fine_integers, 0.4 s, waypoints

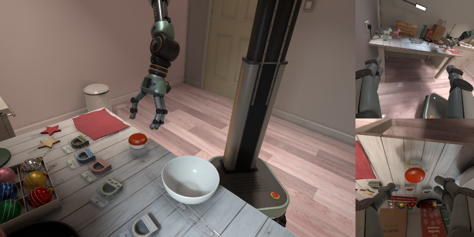R 281 -605 113, 33 -31 -89, 69 72 0, 79, tips 0 -49 146, 12 47 147, -12 47 147. L 503 354 263, 33 -91 -25, -89 -38 23, 126, tips 0 75 145, 12 -74 147, -12 -74 147. Camera 879 -594 466, -85 14 -50, 14 99 4
28093,-60549,11262,10084,24981,-2405,7917,0,-4881,14584,1151,4746,14658,-1152,4746,14658,50348,35447,26337,17521,-9437,11499,12610,0,7516,14543,1152,-7410,14652,-1151,-7410,14652

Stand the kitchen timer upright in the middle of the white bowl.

29000,-61440,8590,10094,24968,-2428,7925,0,-4859,14586,1152,4780,14657,-1151,4780,14657,50323,35458,26337,17514,-9443,11511,12610,0,7516,14543,1152,-7410,14652,-1151,-7410,14652
